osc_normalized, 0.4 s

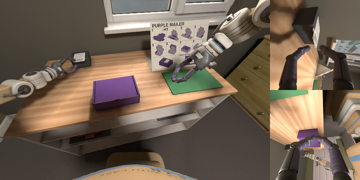R 431 -174 171, 0 53 -85, -100 0 0, 0, tips 0 -6 145, 0 8 146. L 663 400 85, 92 -30 -24, 23 -8 97, 25, tips 0 21 146, 0 -21 147. Base. Head 0 50. Camera 111 1 473, 64 0 -77, 0 -100 0

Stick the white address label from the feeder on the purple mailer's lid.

[0.000, 0.000, 0.000, 0.000, 0.000, 0.000, 1.00, 0.000, 0.000, 0.000, 0.000, 0.000, 0.000, 0.166, -0.058, -0.042, 0.000, 0.000, 0.000, 0.60, 0.000, 0.000, 0.000, 0.000, 0.000, 0.000, 0.000, 0.000, 0.000, 0.000, 0.000]
